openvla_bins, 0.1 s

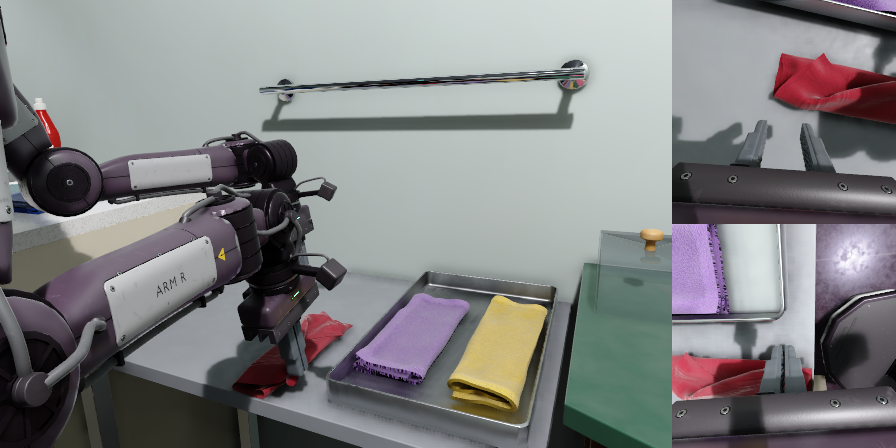R -52 184 657, 18 91 36, -42 41 -81, 2. L -66 96 868, 20 97 16, -37 23 -90, 36. Base. Camera 1104, -4 -97 -25

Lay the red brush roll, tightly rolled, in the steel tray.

128 128 128 128 128 128 9 131 129 124 130 138 130 85 128 128 128
